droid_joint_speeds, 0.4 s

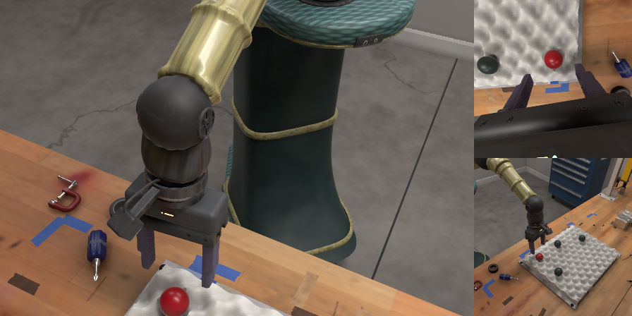R joints 35 61 -10 54 12 56 -8, 596 -439 120, 13 -10 -99, -61 -79 0, 72. Torso joints 730. Camera 985 -484 679, -69 22 -69, 30 95 0

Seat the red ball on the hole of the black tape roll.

[0.00, 0.03, -0.01, -0.03, 0.00, 0.00, 0.03, 0.35, 0.000]
